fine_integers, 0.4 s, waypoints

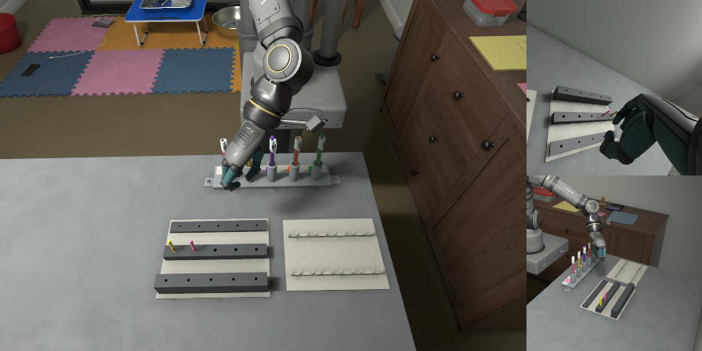R 492 -75 140, 7 -6 -100, 68 -73 9, 7, tips 15 26 91, 15 53 91, 5 37 62. Base. Camera 839 -30 602, -62 -1 -79, 0 100 -2
49223,-7476,13962,28411,11267,578,652,1467,2574,9068,1473,5300,9142,501,3672,6203,0,0,0

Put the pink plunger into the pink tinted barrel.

55986,-17172,8425,28440,10988,579,707,1472,2529,9066,1432,5291,9127,497,3699,6201,6,3,2
